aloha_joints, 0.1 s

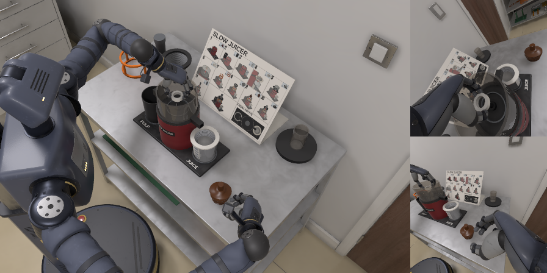R joints 81 59 -74 83 129 -70 -8, 537 -225 231, -41 49 -77, 77 64 0, 26, tips 15 26 124, 24 67 126, 6 67 125, -10 40 66, -21 39 60. L joints 77 67 -55 133 71 -88 50, 446 234 244, 1 2 -100, -98 19 0, 37, tips 15 -19 124, 24 -70 125, 6 -71 125, -10 -43 56, -22 -42 51. Torso joints 632. Base. Camera 365 -697 1245, 12 59 -80, 98 -19 1
[1.341, 1.173, -0.967, 2.325, 1.247, -1.533, 0.876, 0.38, 0.015, -0.019, 0.124, 0.024, -0.070, 0.125, 0.006, -0.071, 0.125, -0.010, -0.043, 0.056, -0.022, -0.042, 0.051, 1.415, 1.032, -1.285, 1.453, 2.255, -1.230, -0.139, 0.27, 0.015, 0.026, 0.124, 0.024, 0.067, 0.126, 0.006, 0.067, 0.125, -0.010, 0.040, 0.066, -0.021, 0.039, 0.060, 0.632, 0.000, 0.000, 0.000]

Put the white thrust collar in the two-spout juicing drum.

[1.266, 1.198, -0.998, 2.352, 1.167, -1.467, 0.892, 0.23, 0.016, -0.034, 0.121, 0.023, -0.064, 0.124, 0.006, -0.064, 0.123, -0.010, -0.043, 0.056, -0.021, -0.041, 0.051, 1.415, 1.032, -1.285, 1.453, 2.255, -1.230, -0.139, 0.27, 0.015, 0.026, 0.125, 0.024, 0.067, 0.125, 0.006, 0.067, 0.125, -0.010, 0.040, 0.066, -0.021, 0.040, 0.059, 0.632, 0.000, 0.000, 0.000]
